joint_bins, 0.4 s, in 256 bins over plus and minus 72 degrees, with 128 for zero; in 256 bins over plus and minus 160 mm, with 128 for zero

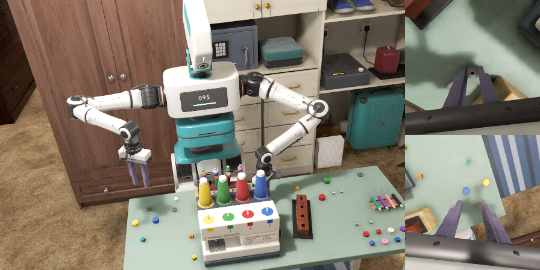R joints 121 75 -122 130 -85 84 -97, 336 -312 232, 0 0 -100, -50 -86 0, 44. L joints 71 53 -111 120 -121 66 -59, 320 219 14, 0 0 -100, 70 -71 0, 24. Torso joints 395. Base. Camera 1663 -105 1270, -84 5 -54, 11 99 -9

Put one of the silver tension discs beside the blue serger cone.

128 128 128 128 128 128 128 88 135 132 132 137 136 136 127 37 128 128 128 128
